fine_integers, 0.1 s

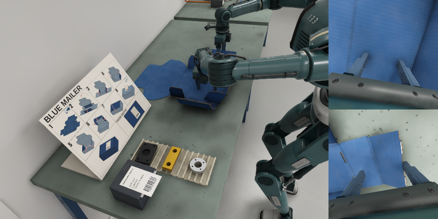R 478 -224 52, -1 3 -100, -1 -100 -3, 92. L 476 39 16, 0 -21 -98, -100 -1 0, 70. Base. Camera 195 972 773, 37 -65 -67, -91 -40 -11
47825,-22420,5201,-31080,87,148,9192,47650,3945,1643,21165,-21047,2267,7020,0,0,0

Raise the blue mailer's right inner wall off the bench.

47944,-21058,6628,-30734,-51,138,5838,47629,3943,146,21122,-21055,2308,7018,1,13,3
